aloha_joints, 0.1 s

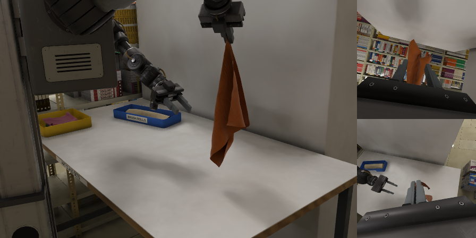R joints 125 23 -112 133 -39 -23 -31, 480 -15 438, 49 55 -68, 75 -67 0, 2. L joints 62 65 -111 124 2 3 50, 395 173 195, 28 -86 -42, 95 31 0, 44. Torso joints 858. Base. Camera 22 -938 514, 29 91 -29, 95 -32 -4
[1.084, 1.141, -1.933, 2.160, 0.042, 0.052, 0.880, 0.40, 2.178, 0.397, -1.961, 2.322, -0.684, -0.406, -0.540, 0.02, 0.858, 0.000, 0.000, 0.000]

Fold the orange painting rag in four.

[1.084, 1.141, -1.933, 2.160, 0.042, 0.052, 0.880, 0.40, 2.178, 0.398, -1.960, 2.322, -0.683, -0.405, -0.542, 0.00, 0.858, 0.000, 0.000, 0.000]
